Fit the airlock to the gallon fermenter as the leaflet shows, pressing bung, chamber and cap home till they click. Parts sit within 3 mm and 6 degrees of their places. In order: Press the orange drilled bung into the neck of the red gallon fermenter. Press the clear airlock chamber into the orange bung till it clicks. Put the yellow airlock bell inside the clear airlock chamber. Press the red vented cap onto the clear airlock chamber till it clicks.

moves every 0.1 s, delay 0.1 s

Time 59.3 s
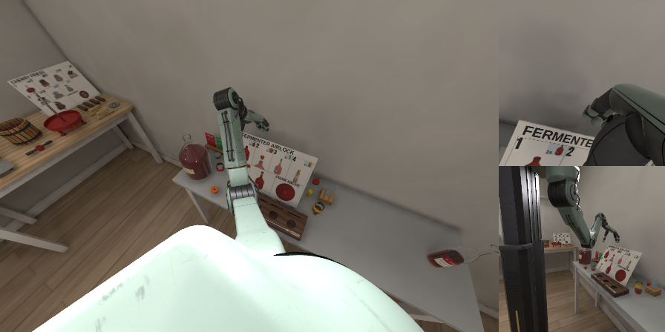C553 R499639404500600500577500563115t519487648i527625649m505626650r484626645e493634315

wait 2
Ri501500500m501500500r500488501
Ri502500500m502500500r500451492
Ri503500500m502500500r502431465
Rm502500500r503444438
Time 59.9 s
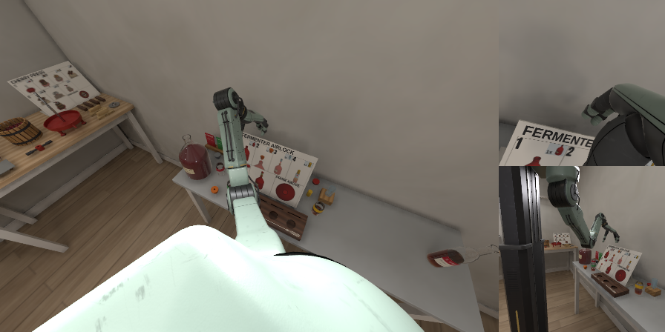C553 R499639404500600500577500563115t519487648i529625649m507626650r483573633e493634315

Rr504476447
hold
Rr500499493
Ri500499500r500500498
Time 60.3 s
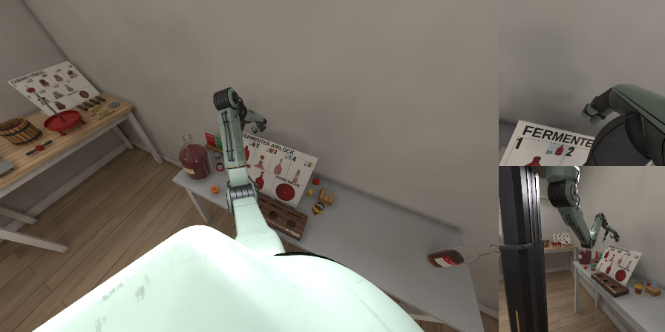C553 R499639404500600500577500563115t519487647i530625649m508626650r487549581e493634315

R496502497500498500500t500504501i500494501m500496500
R490505492500494500500t500505501i500493501m500495500
R481509486500489500500t500507501i500491500m500492500
R474513481500485500500t500508500i500491500m500491500
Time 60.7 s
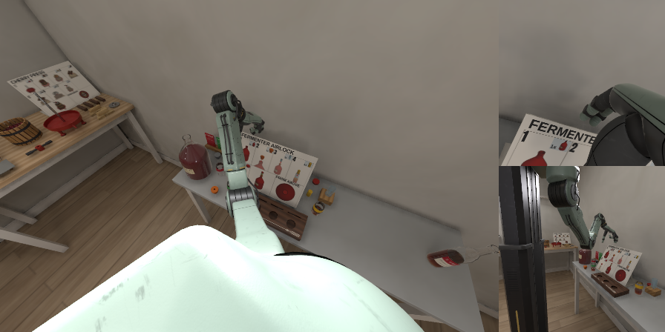C553 R496641402500600500573500568109t520492649i530618650m508621650r487549580e492636313

R471516478500483500500t500510500i500490500m500490500
R470517477500482500500t500510500i500490500m500490500
R470518477500482500500t500510500i500490500m500490500
R470519477500482501500t500511500i500491500m500489500
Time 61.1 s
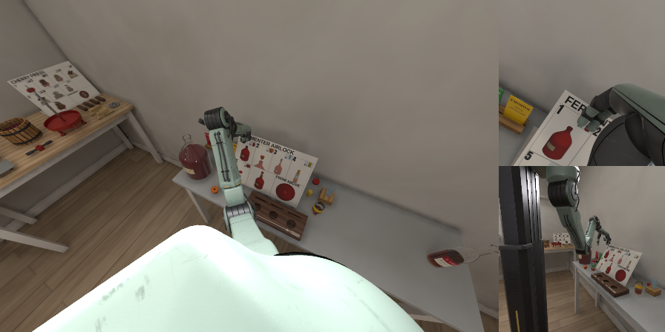C553 R483648392501600500553499585083t520504649i530604650m508608650r487549580e490645303

R471521476499482501500t500510500i500496500m500495500
R472522477499482500500t500503500i500497500m500495500
R473524478499482501500t500503500m500496500
R474525478500482501500t500503500i500498500m500498500
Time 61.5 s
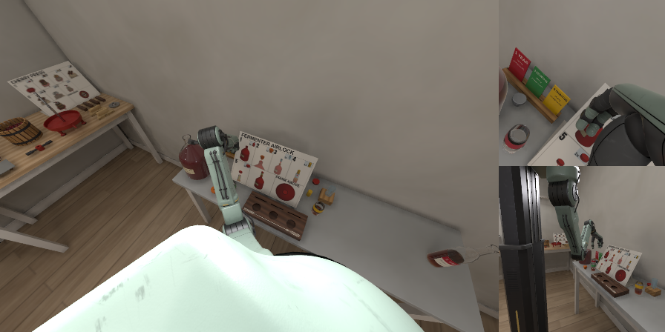C553 R470657382501600500527500596066t520513649i530598650m508599650r487549580e489653291

R475527479500482501500t500513499i500493499m500494499r500500497
R476529480500482501500t500501500i501500500m500499500r500499500
R478532482500482501500r500500501
R480534484500482500500
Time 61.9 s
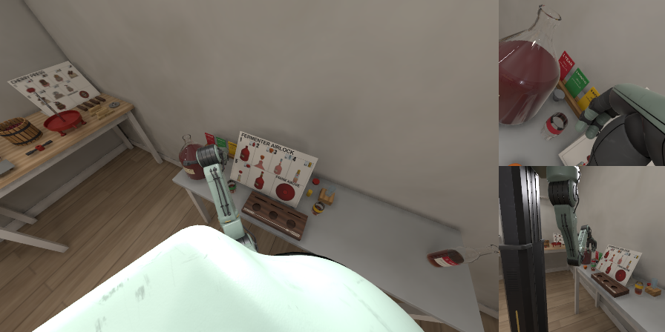C553 R459670373500600500500500600057t520519649i531595650m508596650r487548579e492660279

R483535486500483500500i500501500
R486535489500484501500
R490530492499486501500
R494522495500490501500
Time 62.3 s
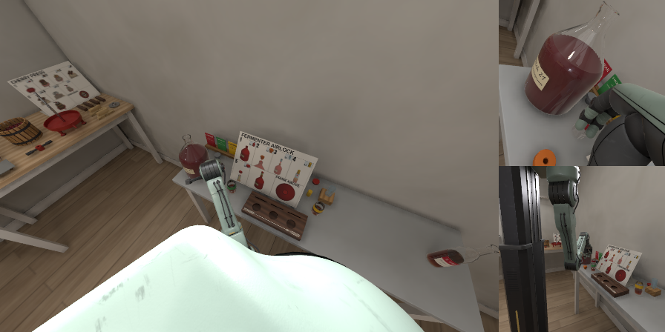C553 R452685367501600500474500597061t520516649i531597650m508597650r487549580e495664269

R496513498500494501500
hold
hold
R501501500
R500509501
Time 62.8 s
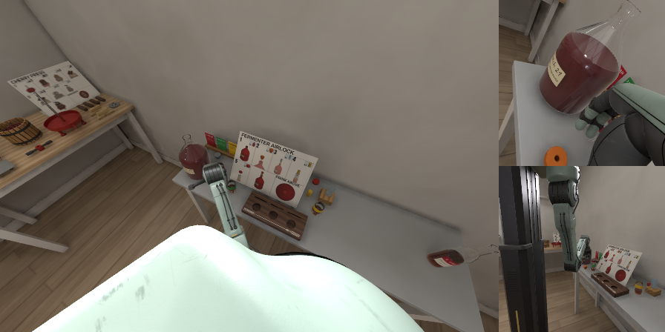C553 R451689366500600500467500594061t520516649i531597650m508597650r487549580e497665267

R499519503
R498526504
R498529504t500501500i500498500m500498500
R499527502t500504500r500500499
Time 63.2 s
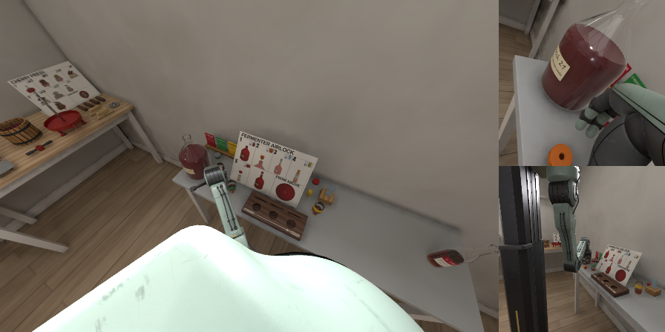C553 R450697367500600499467501594061t520516649i531597650m508597650r487549580e497666266

R500522501t500501500m500499500r500499500
R500518500t500503500i500498500m500499500
R500515499t500508499i499495499m500496499r500500498
R500509499t499500500i500499500m500499500r500501500
